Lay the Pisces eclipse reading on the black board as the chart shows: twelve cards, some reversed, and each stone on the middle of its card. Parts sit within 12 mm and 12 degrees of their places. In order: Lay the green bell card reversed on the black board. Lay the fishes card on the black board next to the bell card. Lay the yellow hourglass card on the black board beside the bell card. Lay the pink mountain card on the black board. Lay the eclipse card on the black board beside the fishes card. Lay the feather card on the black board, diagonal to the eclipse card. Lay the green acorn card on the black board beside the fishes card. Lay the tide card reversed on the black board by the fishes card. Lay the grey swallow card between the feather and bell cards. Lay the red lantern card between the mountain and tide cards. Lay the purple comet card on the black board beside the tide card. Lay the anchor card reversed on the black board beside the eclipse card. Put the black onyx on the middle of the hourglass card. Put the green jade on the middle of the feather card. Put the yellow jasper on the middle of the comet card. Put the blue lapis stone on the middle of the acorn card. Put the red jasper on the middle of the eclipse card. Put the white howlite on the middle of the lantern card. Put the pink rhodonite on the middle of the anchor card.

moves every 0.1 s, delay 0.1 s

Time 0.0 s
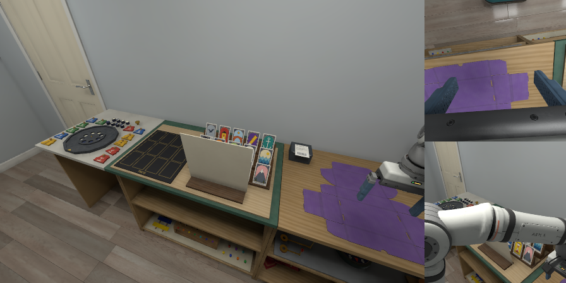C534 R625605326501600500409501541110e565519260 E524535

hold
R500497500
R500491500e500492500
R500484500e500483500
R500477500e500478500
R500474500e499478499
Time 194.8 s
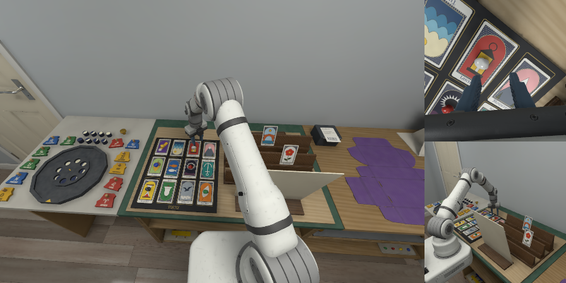C547 R486675416500600501580499560040e510560346 E500548

R551460509499509500500
R552461510500509500500
R553468510500509500500
R555478509500510499500
R558491511500510499500
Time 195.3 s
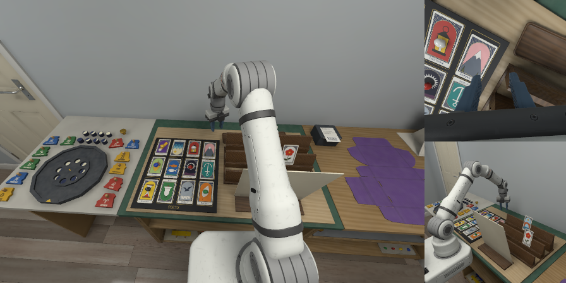C547 R515657421500600501590499544040e527550343 E500548

R560504511500510500500
R562513511500511500500
R563517511500511500500
R563517512500510499500
R562518511500510499500
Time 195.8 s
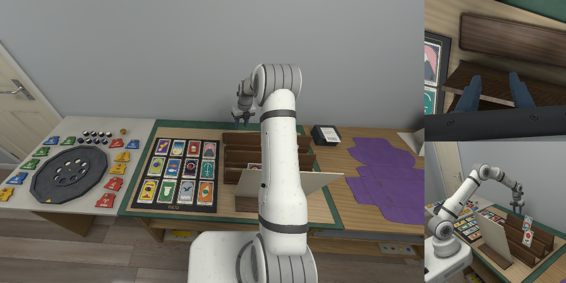C547 R549663427500600500597500526040e544556348 E500548

R562518511500511500500
R563518511500511500500
R563518511500511499500
R562519511500511499500
R559519511500510500500
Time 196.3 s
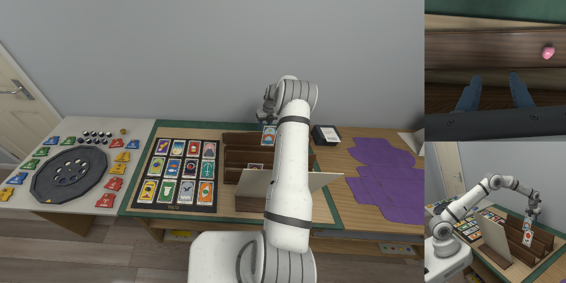C547 R583673433500600499600500506040e562571354 E500548

R554519510501509500500
R543516507501507499500
R529511505500505499500
R516506503500503500500
hold
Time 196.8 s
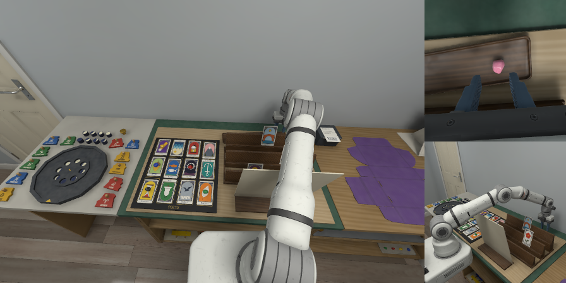C547 R603681437500600499600500494040e573587357 E500548

hold
hold
hold
R500506500
R500513500
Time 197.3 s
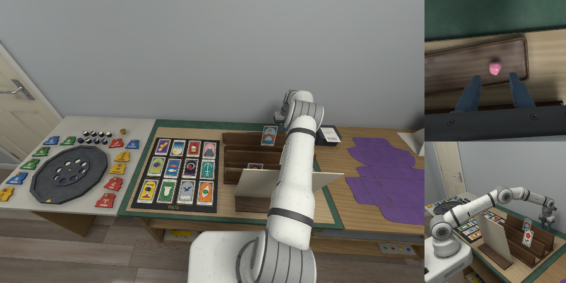C547 R603682437500600500600500494040e573587357 E500548

R500517500501500500500
R500518501
R500518500
R500516500
R500512500
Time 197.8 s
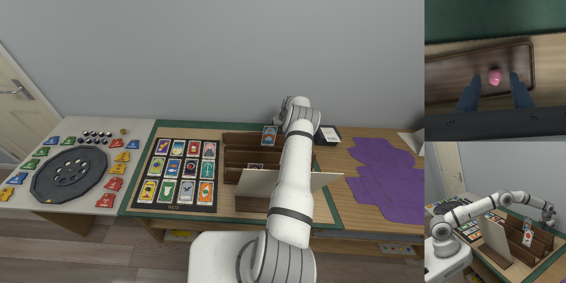C547 R603691437500600500600500494040e574593358 E500548

R500508499
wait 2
R500500500
hold
R499500500500500500473
hold
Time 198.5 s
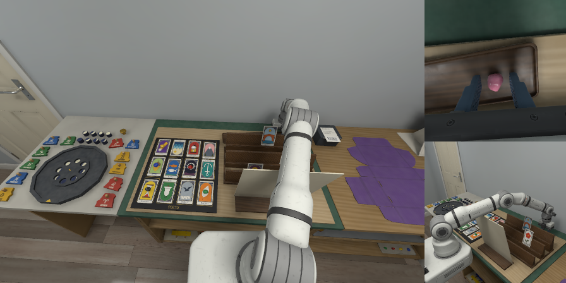C547 R603693437500600501600500494040e574595358 E500548

hold
hold
hold
hold
R500499500
R500496500
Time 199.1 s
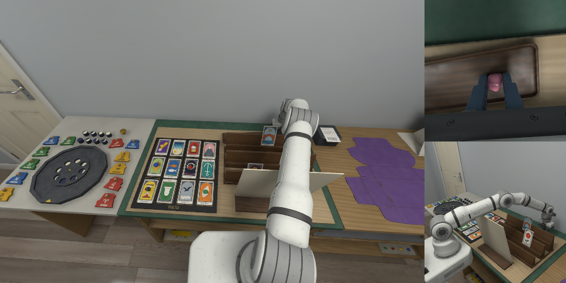C547 R603693437500600501600500494021e574594358 E500548

R499490499500500500490
R493481498500497500500
R486472498500493500500
R474464496500488500500
R465459494500484500500
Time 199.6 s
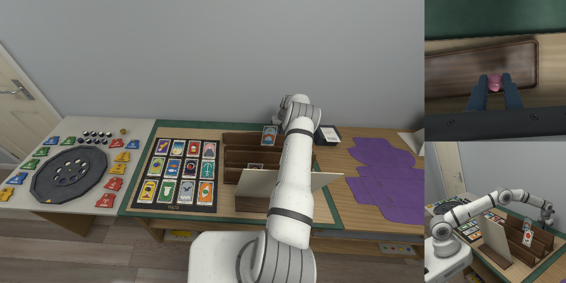C547 R599684436500600501600500501021e570582356 E500548

R458456493499481500500
R454456492499480500500
R452460490499479500500
R451466486500478501500
R448476480500476501500
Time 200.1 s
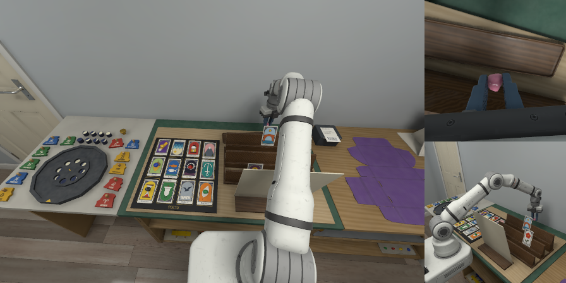C547 R575662432501600500593499537021e556560349 E500548

R446485475499476501500
R444492472499475500500
R444495470500475500500
R444498468500475501500
R445501468499476501500
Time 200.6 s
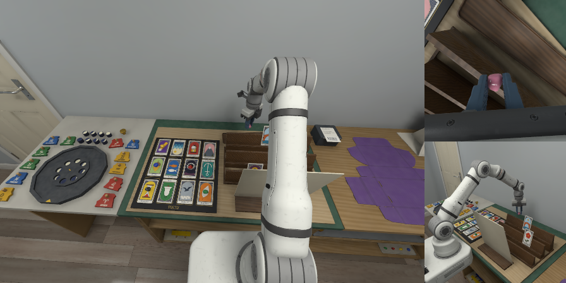C547 R545656418501600501566499575021e540544339 E500548

R448509467499478500500
R452518466500479500500
R456526465500481501500
R459532464500482501500
R461536464499483500500
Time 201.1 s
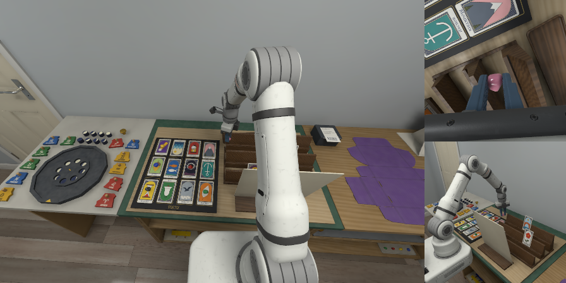C547 R518665399500600501531499595021e527540335 E500548

R461536464499483500500
R464533467500484500500
R469528471500486501500
R477520478500490501500
R485513486500494500500
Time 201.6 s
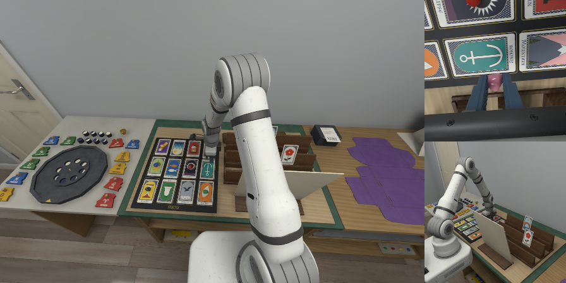C547 R499682382500600500503500600021e514545335 E500548

R493507493500497500500
hold
hold
hold
hold
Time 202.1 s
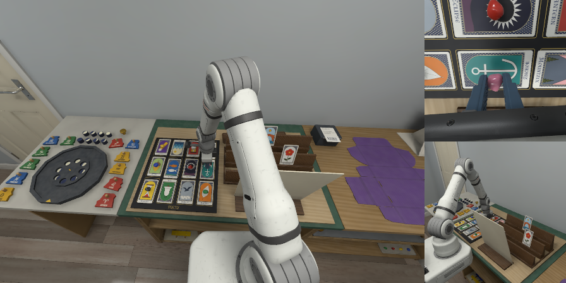C547 R496685379500600500499500600021e512546336 E500548

hold
R500504500
R500510501
R499514501
R500515500500500501500
R500511499
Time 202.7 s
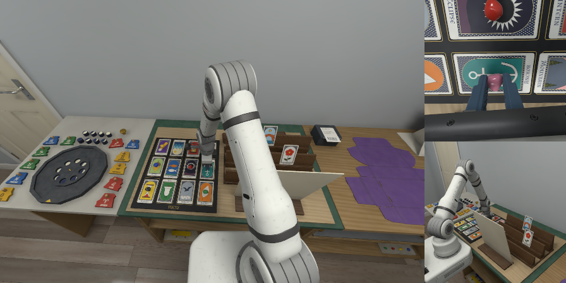C547 R496690380500600500499500600021e512550339 E500548

R500507500
R500503500
hold
hold
hold
R500500500500500500540
